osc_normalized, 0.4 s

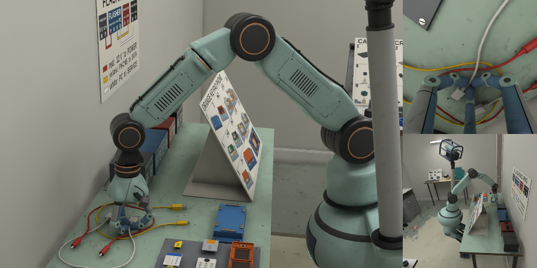R 488 196 799, 1 2 -100, 99 16 1, 5, tips 0 -10 133, 10 6 133, -9 6 133. Base. Camera 179 1260 1472, 12 -93 -36, -99 -14 2

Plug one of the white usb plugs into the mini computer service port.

[0.000, 0.000, 0.000, 0.000, 0.000, 0.000, 1.00, 0.000, 0.068, -0.054, -0.079, -0.044, -0.084, 0.093, -0.054, -0.085, 0.000, 0.000, 0.000]
